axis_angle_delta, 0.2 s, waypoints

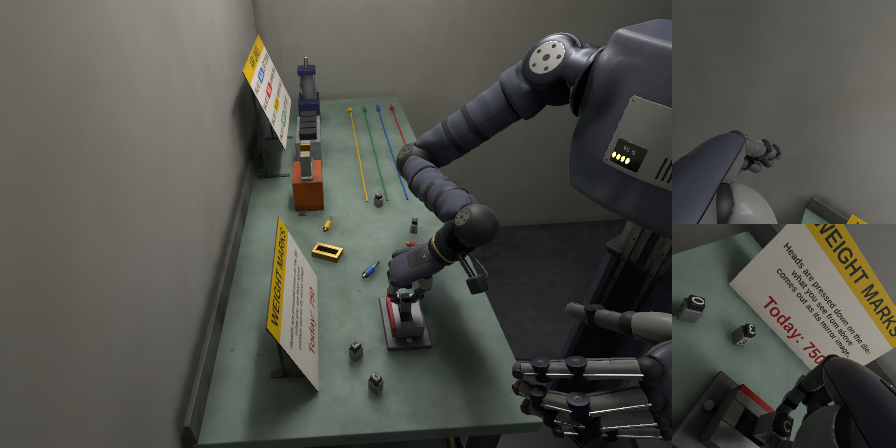R 434 -179 79, -9 -17 -98, 89 -46 0, 8, tips 15 31 124, 16 63 125, 7 45 63, -10 43 56, -22 41 51. L 541 156 389, 29 -85 -44, -96 -26 -12, 96, tips 15 12 123, 21 -106 124, 4 -106 125, -13 -107 122, -28 -104 102. Base. Camera 823 274 714, -37 -71 -60, -87 50 -4

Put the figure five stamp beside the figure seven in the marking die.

right position: 0.0 0.0 -1.0; rotation: -0.01 0.04 -1.00 0.6; gripper: 0.0; thumb: 0.2 1.1 -0.3; index: 0.1 -1.1 -0.3; middle: 0.0 0.0 0.0; ring: 0.0 0.0 0.0; little: 0.0 0.0 0.0
left position: 0.0 0.0 -0.1
base: 0.0 0.0 0.1
